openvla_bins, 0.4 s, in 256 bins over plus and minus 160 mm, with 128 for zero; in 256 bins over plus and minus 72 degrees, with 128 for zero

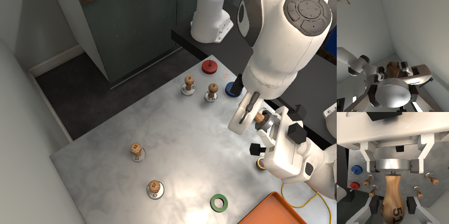R 192 -12 590, -2 46 89, -53 74 -40, 46. L 239 28 599, -76 -63 -15, -43 67 -61, 50. Camera 796, 0 -48 -88

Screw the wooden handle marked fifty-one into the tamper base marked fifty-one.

128 128 127 112 150 116 148 128 128 128 192 182 141 128
